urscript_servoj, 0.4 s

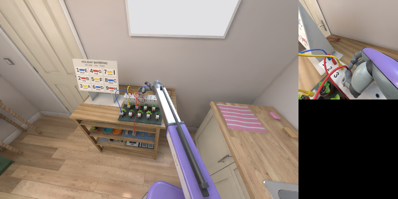R joints -27 89 309 47 -63 -1, 738 542 1048, -49 55 -68, 81 57 -13, 0, tips 19 38 103, 20 55 101, 6 33 78, -8 29 71, -17 31 63. Torso joints 701. Base. Head 18 43. Camera 32 197 1687, 70 23 -68, 31 -95 0
servoj([-0.4722, 1.5532, 0.309, 0.8213, -1.1044, -0.0192])
rq_move(255)
set_thumb([0.019, 0.038, 0.103])
set_index([0.020, 0.055, 0.101])
set_middle([0.006, 0.033, 0.078])
set_ring([-0.008, 0.029, 0.071])
set_little([-0.017, 0.031, 0.063])
set_torso([0.701])
set_base([0.000, 0.000, 0.0000])
set_head([0.3201, 0.7437])

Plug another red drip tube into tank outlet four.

servoj([-0.4730, 1.5402, 0.310, 0.8209, -1.0996, -0.0247])
set_thumb([0.018, 0.041, 0.102])
set_index([0.020, 0.052, 0.102])
set_middle([0.007, 0.033, 0.077])
set_ring([-0.008, 0.030, 0.069])
set_little([-0.016, 0.031, 0.062])
set_torso([0.700])
set_base([0.000, 0.000, -0.0001])
